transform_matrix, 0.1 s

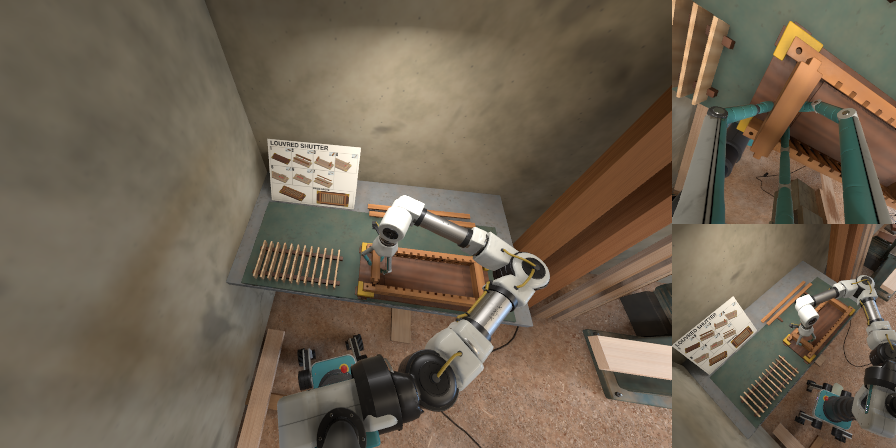R 417 -251 101, -3 5 -100, -33 -94 -3, 35, tips 0 -24 201, 20 13 200, -19 13 200. Base. Camera 119 -24 997, 49 -10 -86, -21 -98 0
matrix: 0.942 -0.333 -0.030 0.417 -0.331 -0.942 0.047 -0.251 -0.044 -0.034 -0.998 0.101; gripper: 0.035; thumb: 0.000 -0.024 0.201; index: 0.020 0.013 0.200; middle: -0.019 0.013 0.200
base: 0.000 0.000 0.000

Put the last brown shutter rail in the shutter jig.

matrix: 0.936 -0.349 -0.036 0.415 -0.348 -0.937 0.023 -0.251 -0.042 -0.009 -0.999 0.098; gripper: 0.020; thumb: 0.000 -0.004 0.195; index: 0.012 0.001 0.197; middle: -0.012 -0.001 0.196
